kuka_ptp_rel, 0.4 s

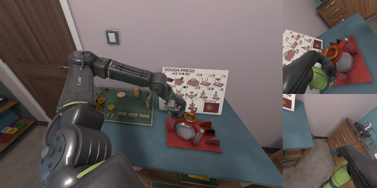R joints 61 69 -35 127 -110 95 -133, 423 -295 251, 0 0 -100, 100 0 0, 96, tips 15 -12 123, 21 106 124, 4 106 125, -13 107 122, -28 104 102. L joints 122 69 -128 123 77 -45 31, 441 244 151, 0 1 -100, -88 47 1, 18, tips 15 -30 124, 24 -64 126, 6 -63 125, -10 -42 56, -22 -42 51. Torso joints 413. Base. Head 51 38. Camera 76 67 574, 50 61 -62, 77 -63 0

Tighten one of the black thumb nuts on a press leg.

R: PTP_REL {A1 0.19, A2 -0.10, A3 0.03, A4 -0.06, A5 0.09, A6 0.20, A7 -0.02}
L: PTP_REL {A1 -16.60, A2 0.40, A3 18.87, A4 -12.17, A5 30.47, A6 -6.38, A7 -54.43}
L: GRIP(3.3)
SET_torso({t1 -1.0})
